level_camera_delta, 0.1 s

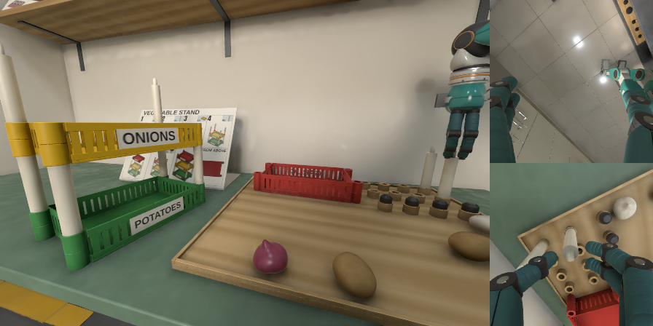R 495 63 438, 1 100 -1, -64 0 -77, 34, tips 0 -26 145, 12 25 146, -12 25 146. L -497 -47 -297, 0 100 0, 81 0 59, 126, tips 0 75 145, 12 -74 147, -12 -74 147. Base. Head -36 12. Camera 1068, 0 21 98, 100 0 0

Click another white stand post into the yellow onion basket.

R500536500500500500499t500500500i500501500m500500500 L500500500 B500500500
